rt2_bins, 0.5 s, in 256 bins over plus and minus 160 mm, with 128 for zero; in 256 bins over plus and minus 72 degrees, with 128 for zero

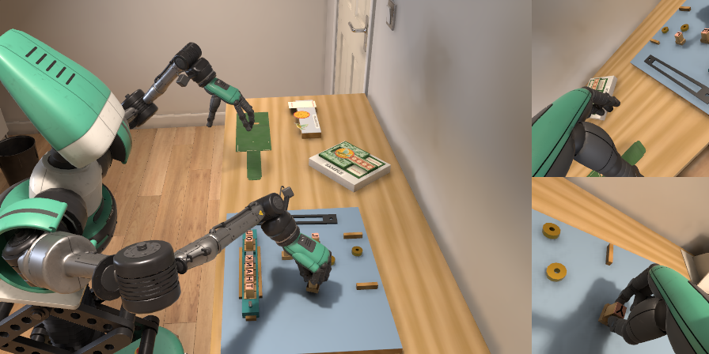R 626 -135 61, 0 1 -100, 93 -36 -1, 4, tips 15 33 124, 16 61 125, 6 43 71, -9 41 63, -21 39 57. L 435 316 230, 0 0 -100, -97 25 0, 96, tips 15 12 123, 21 -106 124, 4 -106 125, -13 -107 122, -28 -104 102. Base. Camera 511 -934 899, 2 83 -56, 100 -4 -3

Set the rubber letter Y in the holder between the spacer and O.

0 109 143 140 128 127 185 255 128 128 128 128 128 128 128 128 124 128 129 124 128 129 125 128 128 128 128 128 128 0 128 128 128 128 128 128 128 128 128 128 128 128 128 128 128 128 128 128
